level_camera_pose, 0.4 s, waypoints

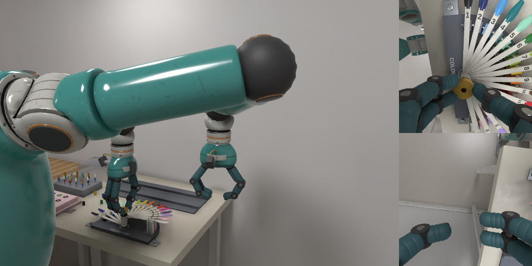R 49 347 740, 0 100 -3, -97 1 26, 30, tips 0 -24 130, 12 23 131, -12 23 130. L -201 399 793, -1 100 -2, 54 3 84, 16, tips 0 17 145, 12 -16 146, -12 -16 146. Base. Camera 474, 0 23 97, 100 -1 0
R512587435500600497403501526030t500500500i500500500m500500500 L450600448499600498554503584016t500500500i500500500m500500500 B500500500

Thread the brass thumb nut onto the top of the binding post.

R512587435500600498403501526030i500499499m500501500 L450600448497600500600503506001t500493498i500507498m500506498
